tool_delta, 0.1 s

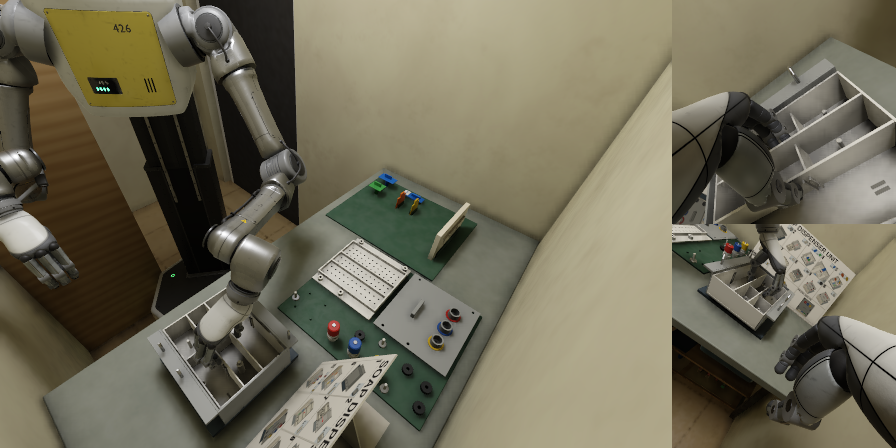R -567 575 437, 7 100 -5, 78 -9 -62, 33, tips 14 26 135, 25 75 135, 6 76 135, -11 76 131. L -208 668 329, -1 100 2, 66 -1 75, 47, tips 13 -19 134, 26 -82 136, 7 -83 135, -11 -83 131. Base. Camera 752, 4 67 74, 100 -6 0

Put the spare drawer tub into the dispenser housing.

R500500500500500500501t500500500i500500500m500500500r500500500 L500500486500500500503t499502500i500497500m500497500r500497500 B500500500
